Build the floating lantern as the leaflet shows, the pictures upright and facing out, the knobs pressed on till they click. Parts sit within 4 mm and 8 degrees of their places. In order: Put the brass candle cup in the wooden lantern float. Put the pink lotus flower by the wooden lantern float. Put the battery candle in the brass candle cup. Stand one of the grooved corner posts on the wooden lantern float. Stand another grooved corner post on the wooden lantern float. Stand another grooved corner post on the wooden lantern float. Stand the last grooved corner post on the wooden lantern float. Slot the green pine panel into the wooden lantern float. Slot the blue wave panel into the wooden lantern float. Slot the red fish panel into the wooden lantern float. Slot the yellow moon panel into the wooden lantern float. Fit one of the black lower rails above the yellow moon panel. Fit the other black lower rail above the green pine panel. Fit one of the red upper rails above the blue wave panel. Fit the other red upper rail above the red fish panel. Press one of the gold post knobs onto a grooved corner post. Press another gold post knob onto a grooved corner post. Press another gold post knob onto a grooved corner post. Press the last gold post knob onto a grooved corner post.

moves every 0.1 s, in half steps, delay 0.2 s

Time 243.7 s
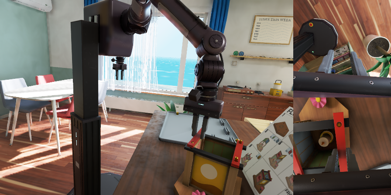C515 R547566377500600500417500555017e494447400 L448557595500600500570500571036e384467623

R498510499
hold
R496502500
R496498500
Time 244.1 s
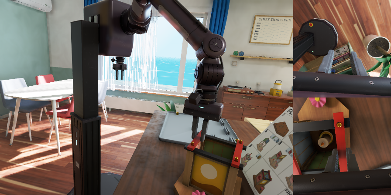C515 R548568377500600500417500555017e496449400 L448557595500600500570500571036e384467623

hold
hold
hold
hold
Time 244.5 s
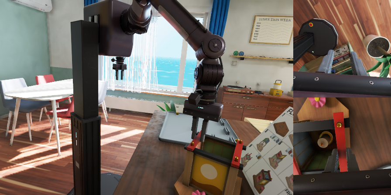C515 R548568377500600499417500555017e495449400 L448557595500600500570500571036e384467623

hold
R497498501502500501512
hold
hold
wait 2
